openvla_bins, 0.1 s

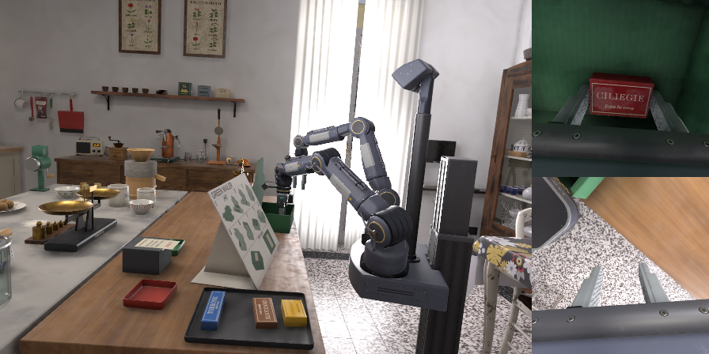R 165 47 1896, -6 99 14, -70 -14 70, 45. L 73 190 1723, -5 99 15, 14 -14 98, 74. Base. Camera 463, 6 -99 -15

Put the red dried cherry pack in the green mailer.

128 128 128 128 128 128 105 128 128 128 128 128 128 206 128 128 128
